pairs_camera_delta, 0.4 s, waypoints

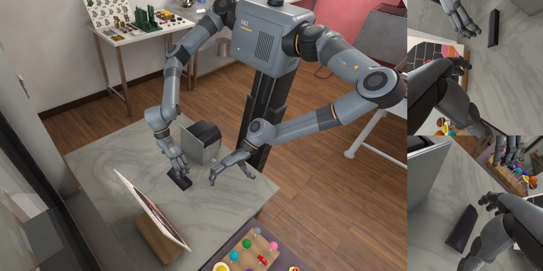R -130 115 993, -14 71 69, 68 58 -45, 96, tips 18 -23 117, 31 124 112, 6 125 113, -20 125 109. L 110 170 878, 7 96 28, 100 -7 -1, 96, tips 16 31 111, 31 -124 111, 6 -125 113, -20 -125 109. Base. Camera 854, 6 -72 -69

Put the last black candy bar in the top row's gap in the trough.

R: position x=+29 y=+38 z=-8 rotation rx=-2.9 ry=+1.8 rz=-1.7 thumb thumb_x=+0 thumb_y=-8 thumb_z=-6 index index_x=+0 index_y=+0 index_z=+0 middle middle_x=+0 middle_y=-1 middle_z=+0 ring ring_x=+0 ring_y=+0 ring_z=+0 | L: position x=+0 y=+0 z=+1 rotation rx=+0.0 ry=+0.1 rz=-0.1 thumb thumb_x=+0 thumb_y=-1 thumb_z=+0 index index_x=+0 index_y=-1 index_z=+0 middle middle_x=+0 middle_y=+0 middle_z=+0 ring ring_x=+0 ring_y=+0 ring_z=+0 | base forward=+0 left=+0 turn_left=+0.0
